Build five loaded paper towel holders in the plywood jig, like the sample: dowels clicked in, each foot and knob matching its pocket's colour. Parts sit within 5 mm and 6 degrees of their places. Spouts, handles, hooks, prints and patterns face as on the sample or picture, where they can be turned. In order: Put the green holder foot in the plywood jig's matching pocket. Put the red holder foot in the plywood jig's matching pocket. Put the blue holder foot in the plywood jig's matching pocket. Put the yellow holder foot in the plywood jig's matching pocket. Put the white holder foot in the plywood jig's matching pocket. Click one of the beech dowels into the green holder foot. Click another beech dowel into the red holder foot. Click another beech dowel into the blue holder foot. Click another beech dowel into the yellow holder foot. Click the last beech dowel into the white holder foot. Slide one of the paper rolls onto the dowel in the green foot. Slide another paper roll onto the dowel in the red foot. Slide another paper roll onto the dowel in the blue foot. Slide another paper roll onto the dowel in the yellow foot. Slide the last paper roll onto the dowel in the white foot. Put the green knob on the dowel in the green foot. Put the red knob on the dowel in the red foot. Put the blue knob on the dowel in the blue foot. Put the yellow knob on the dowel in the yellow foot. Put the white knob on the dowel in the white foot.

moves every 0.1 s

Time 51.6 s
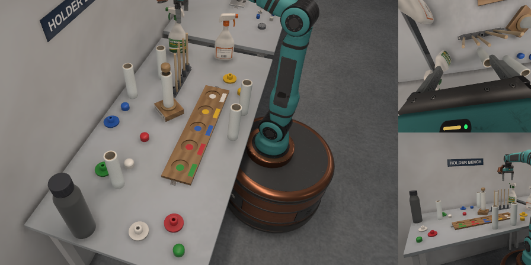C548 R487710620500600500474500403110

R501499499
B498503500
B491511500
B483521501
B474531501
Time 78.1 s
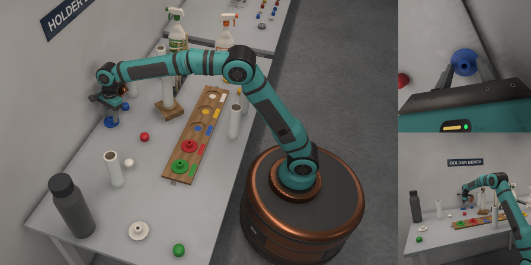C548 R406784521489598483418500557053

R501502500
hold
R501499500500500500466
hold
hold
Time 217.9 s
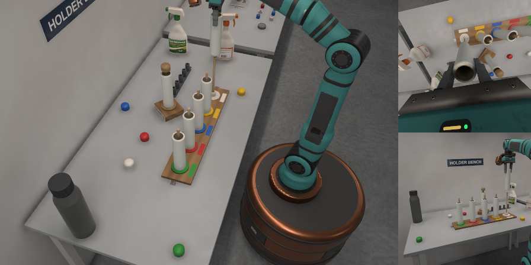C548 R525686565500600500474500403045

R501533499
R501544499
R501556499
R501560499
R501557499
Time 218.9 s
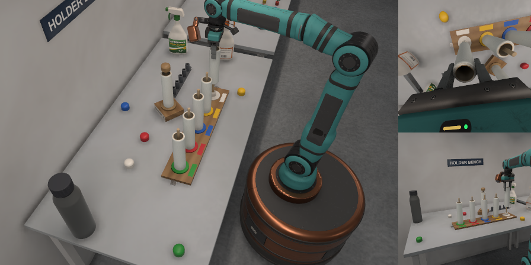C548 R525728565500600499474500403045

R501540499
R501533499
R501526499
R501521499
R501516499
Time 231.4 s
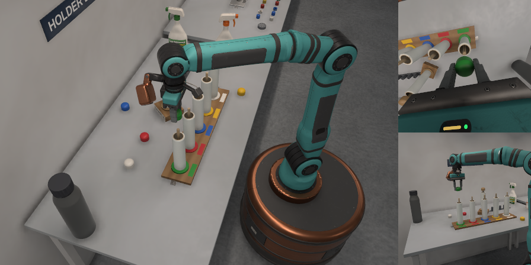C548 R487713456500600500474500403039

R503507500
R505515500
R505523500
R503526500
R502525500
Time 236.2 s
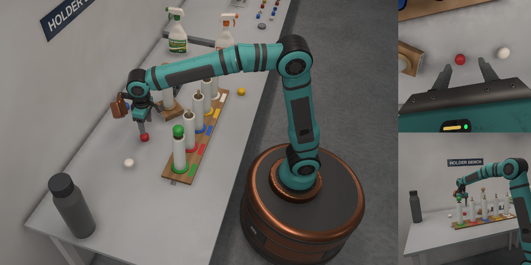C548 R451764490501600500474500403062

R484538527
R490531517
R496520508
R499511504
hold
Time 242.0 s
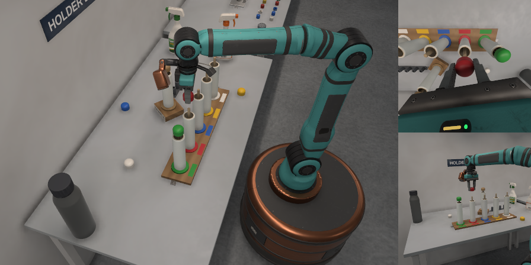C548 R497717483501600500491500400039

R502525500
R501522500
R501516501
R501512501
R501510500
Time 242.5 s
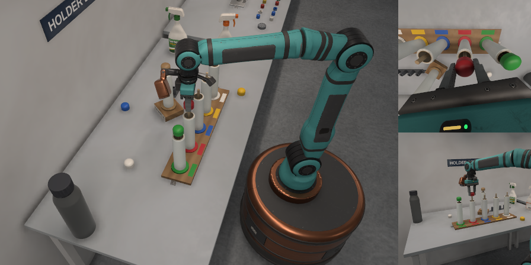C548 R497727483501600500491500400039

R501510500
R501512500
R501514500
R501519500
R501521500
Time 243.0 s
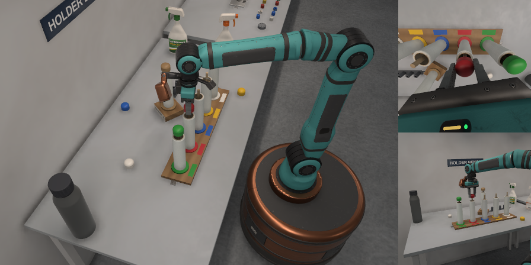C548 R497731483500600500491500400039

R501522500
R501519500
R501516500
R501513500500499500500
hold
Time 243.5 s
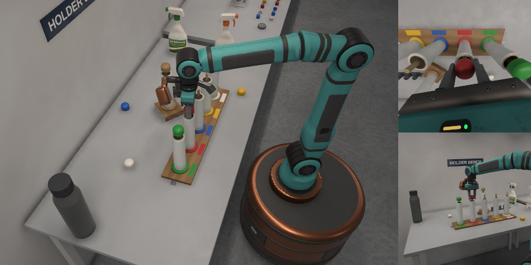C548 R497735483500600500490500400040

hold
hold
R501504500
R501499500
hold
R501499500500500500523
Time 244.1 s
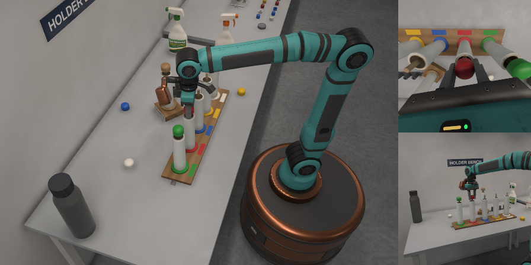C548 R497735483500600500491500400039

hold
hold
hold
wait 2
R501488501
R501477501500499500500
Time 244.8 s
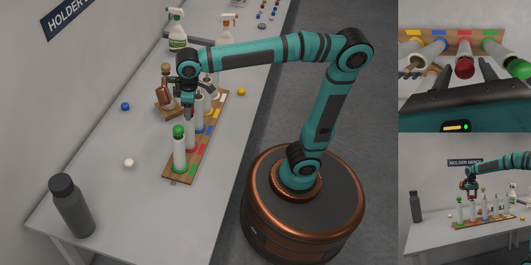C548 R497734483500600500491500400062

R500463501500497499500
R496458502500494498500
R485464506500490497500
R473478511500487496500
R460497516500483495500
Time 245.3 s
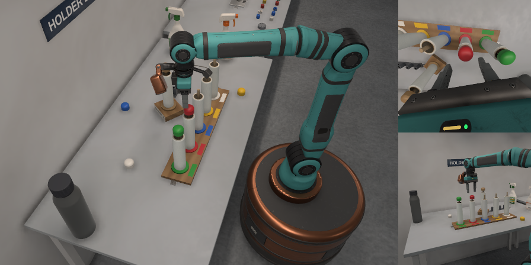C548 R493720485503600500502500400062

R453512521501480494500
R450523525501479494500
R451526528502479494500
R453527532502479494500
R454527535503478494500
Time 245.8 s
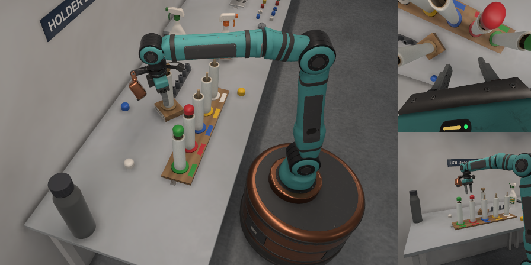C548 R471728496512599504532500405062

R455528538503478494500
R456528539503478495500
R457528540504479495500
R458527541504479495500
R459527543505479495500
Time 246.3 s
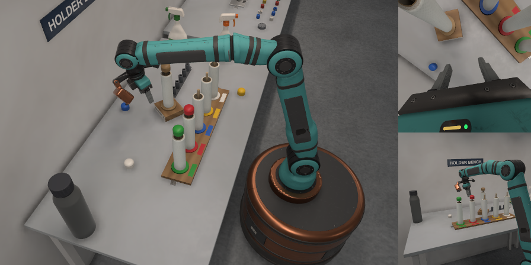C548 R451741513518597514562500421062

R459527543505478496500
R460528543505478496500
R460529542505478496500
R460531542506479497500
R461533541506479497500
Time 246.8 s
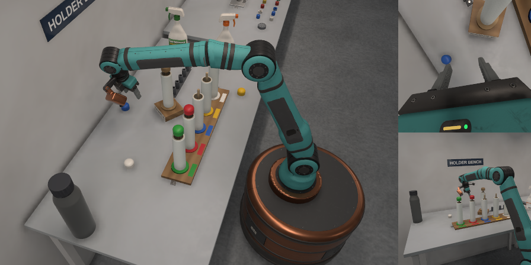C548 R433754532518595527584499446062

R463537539506479498500
R467539534506479498500
R476537524505483499500
R486532514504488500500
R495521506502493500500
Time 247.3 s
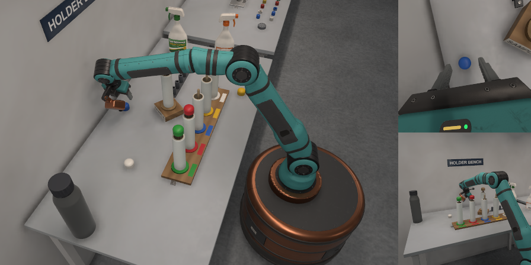C548 R419771545512592538596499471062

R499511502
R501504501
hold
hold
hold
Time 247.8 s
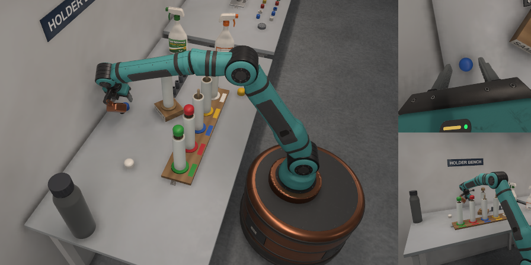C548 R419774546511591539597500474062

R501508500
R501518500
R501527500
R501528500
R501524500
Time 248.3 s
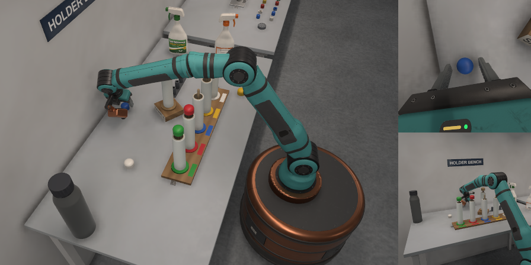C548 R419784546511591539597499474062

R501516500
R501508500
hold
hold
R501499500500500500467
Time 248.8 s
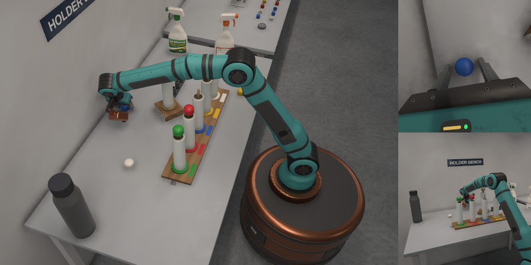C548 R419787546511591539597500474062

hold
hold
hold
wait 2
R501487500
R502475500
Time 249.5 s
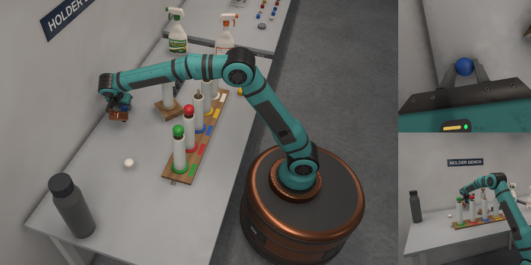C548 R419787546511591539597499474040

R507457498
R513446495
R521440491
R528440488
R535444485
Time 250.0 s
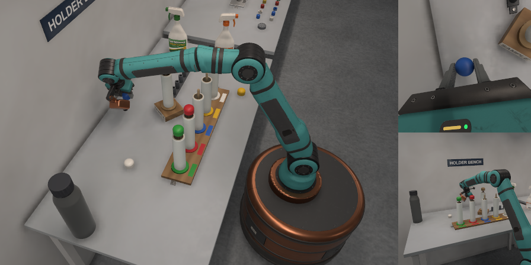C548 R425765543511591539597500474040

R540447483
R545451481
R547454480500499500500
R550457479500495500500
R551460478500490500500
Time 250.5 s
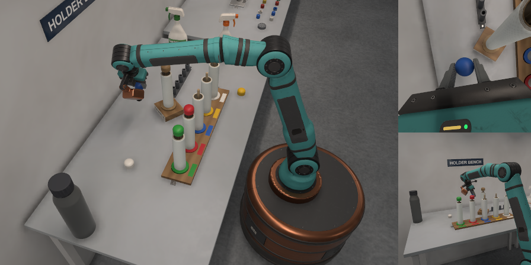C548 R444744535510591540597500476040

R552462477500485500500
R552463477500482500500
R551464478500480500500
R552464477500480500500
R552464477500479500500
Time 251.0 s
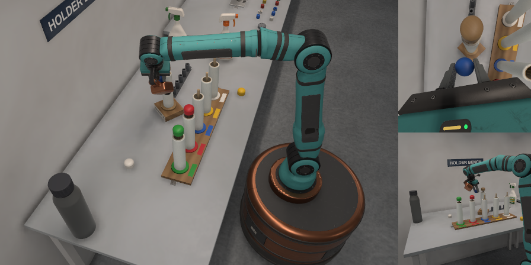C548 R467728524498591541600500503040

R552464477500479500500
R552464477499479500500
R553466476499480499500
R554467475500480499500
R554470475500480500500
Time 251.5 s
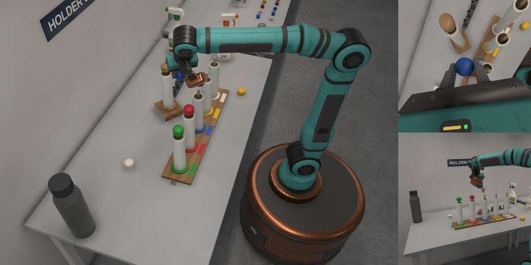C548 R489713514486591538594500534040

R552477476500481500500
R547485479499483500500
R535500484500487499500
R522511490500491499500
R510515495
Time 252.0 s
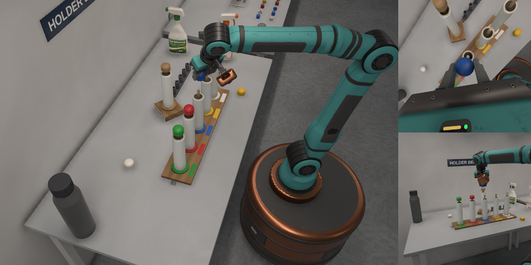C548 R508709505477591534583500556040

R504511498499498500500
R502505499
R501501500
hold
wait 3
R501499499
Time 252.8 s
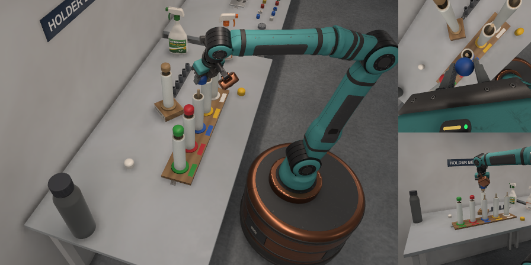C548 R508712504477591533582500557040

hold
hold
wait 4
R499500506
R497501512
R495501516
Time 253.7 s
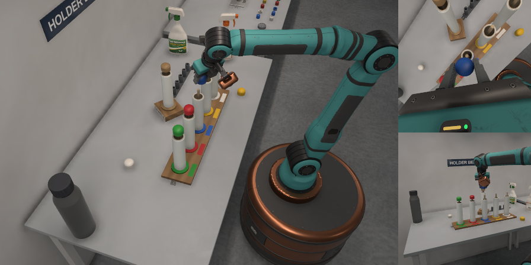C548 R508712506477592533582500557040

R494502516
R496506512
R497513509
R500520505
R500525502
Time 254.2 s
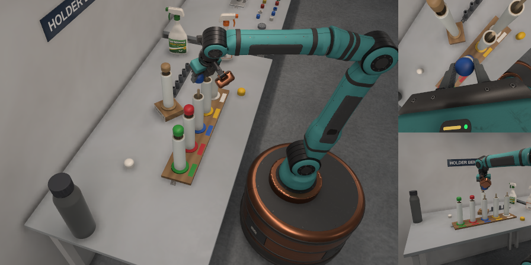C548 R505717511477591533582500557040

R501525500
R501521499
R501516499
R501512500
R501510500
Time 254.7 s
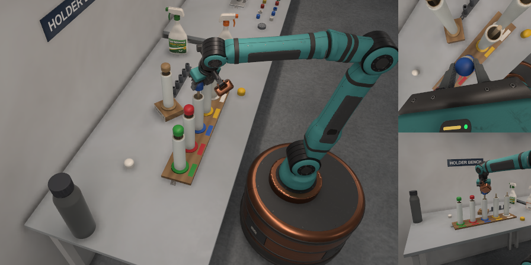C548 R505726511477591533582500557040

R501510500
R501512500
R501514500
R500520501
R500522502
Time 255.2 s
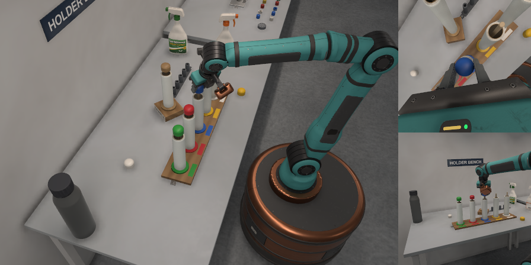C548 R506729511476591534582501557040

R499524502
R499522503
hold
R499515502
hold
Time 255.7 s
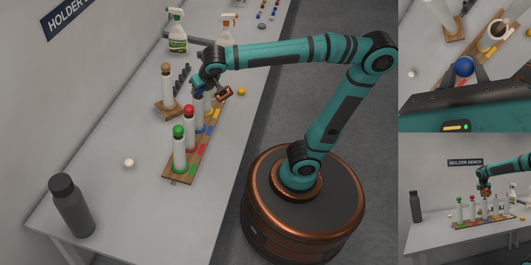C548 R505733511476591534582501557039

hold
hold
R500505501
R501500500
R501499499
R502499499500500499523
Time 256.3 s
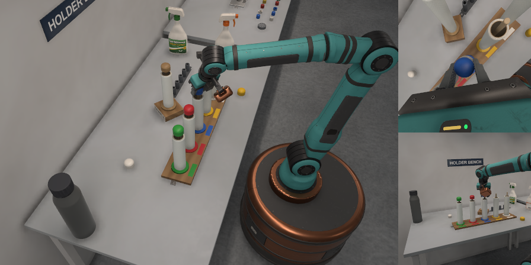C548 R505733511476591533582500557039

hold
hold
hold
hold
hold
R501489500
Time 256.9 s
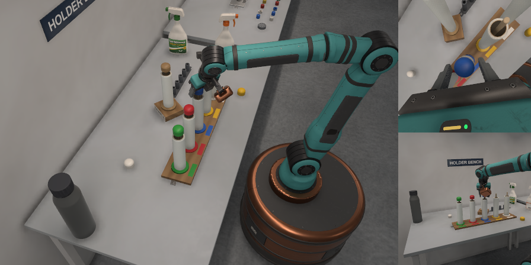C548 R506733511477591534582500557062

R501479500
R501471500
R501471500499500500500
R501481500494500496500
R502491499488500491500
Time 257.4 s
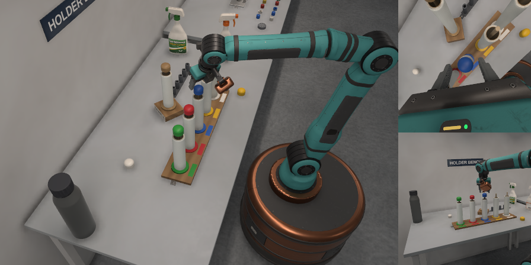C548 R506723511479593530582500558062

R501498499483500488500
R501500499481500487500
R502500499481500487500
R502499498482500488500
R502499498488500492500
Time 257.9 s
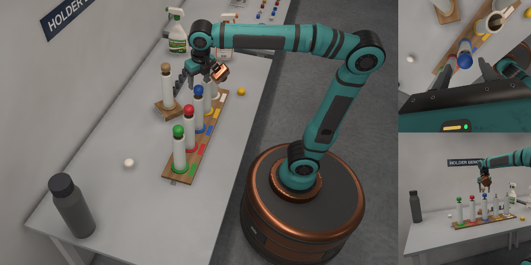C548 R506723510498600503582500558062

R501498499494500496500
hold
R501499500500500500460
R501500500500500500460
R501499500500500500460
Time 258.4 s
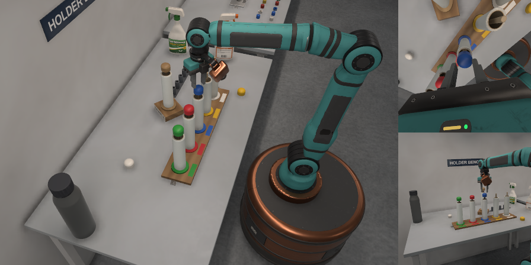C548 R506723510500600500582500558024

R501499500500500500465
hold
hold
hold
R501503500
R501506500
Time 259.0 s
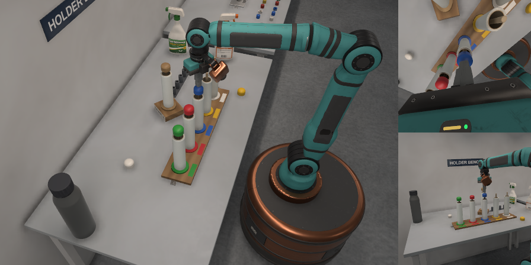C548 R506724510500600500582500558000

R501509500
R501510500
R501511499
R501515499
R501519499
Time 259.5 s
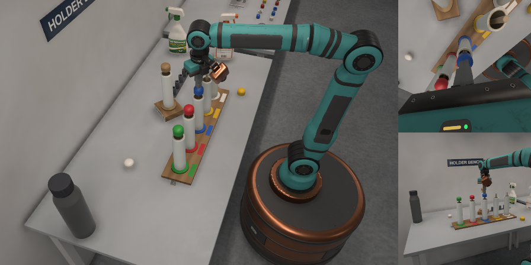C548 R506725510499600500582501558000

R501522500
hold
R501518500
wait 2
R501508499
R501497500
R503480502500501499500
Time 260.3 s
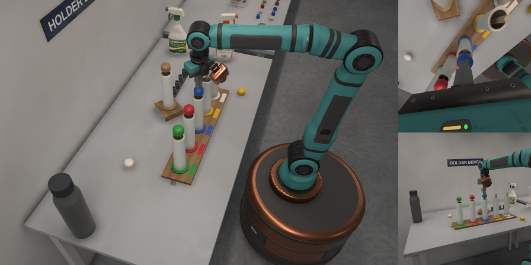C548 R506726510499600500582501558000

R508464505
R518462512500502500500
R526476520500502500500
R534498528500503500500
R541513534500503500540
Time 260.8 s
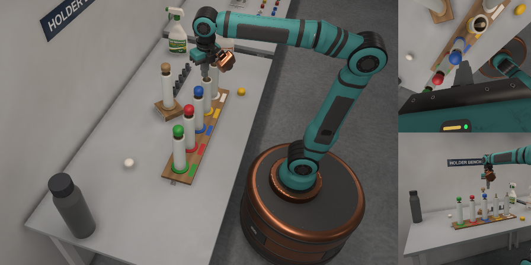C548 R513716517500600500583500555000

R544526536500503500540
R543532536501503500540
R541537534501503499540
R540539534501503499523
R539540534501503499500
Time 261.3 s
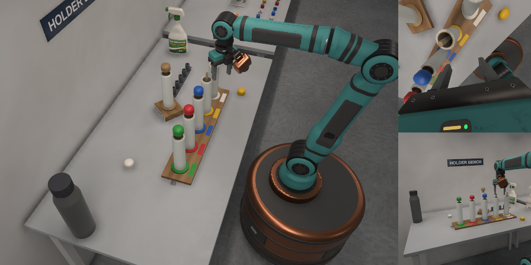C548 R532730532500600499586500552063

R539539535501503500500
R538539536501503500500
R537539537500503500500
R534540539500503500500
R532540541501503500500
